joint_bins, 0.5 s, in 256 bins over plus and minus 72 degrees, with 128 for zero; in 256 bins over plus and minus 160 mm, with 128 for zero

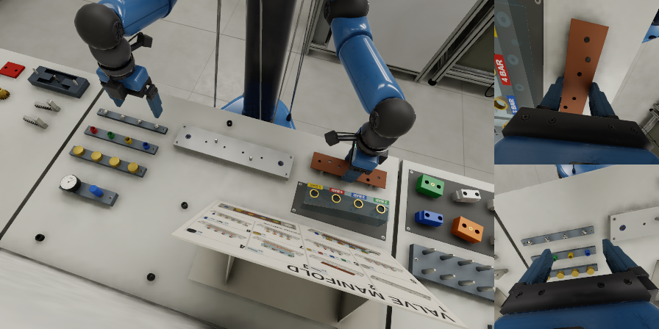R joints -3 2 109 0 -111 3, 438 -194 956, 0 0 -100, 0 100 0, 94. L joints 25 -2 99 0 -97 66, 395 359 876, 0 0 -100, -100 -1 0, 49. Torso joints 796. Base. Camera 783 180 1534, -43 -11 -90, -30 95 3

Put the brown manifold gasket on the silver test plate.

128 128 128 128 128 128 255 119 125 138 128 121 137 106 128 128 128 128
